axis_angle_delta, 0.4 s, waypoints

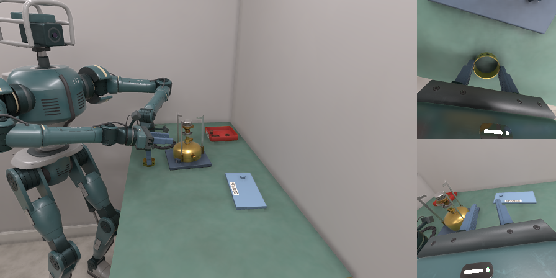R 561 97 203, 58 79 -21, 81 -59 0, 40. L 377 191 25, 0 0 -100, 70 -71 0, 54. Base. Camera 1136 -637 590, -44 81 -38, 87 49 4

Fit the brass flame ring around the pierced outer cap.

left position: 0.7 0.8 4.4; rotation: 0.00 -0.01 1.00 3.2; gripper: 4.4
base: 0.0 0.0 0.0
